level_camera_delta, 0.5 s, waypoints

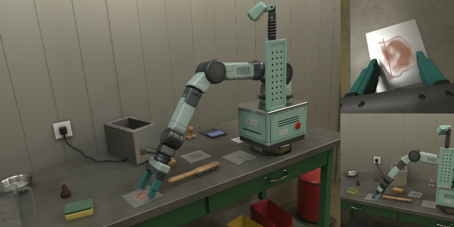R -146 557 978, -52 80 -29, -49 0 87, 70. Camera 1477, -2 25 97, 100 9 0

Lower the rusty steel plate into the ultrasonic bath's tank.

R547504445500489499501
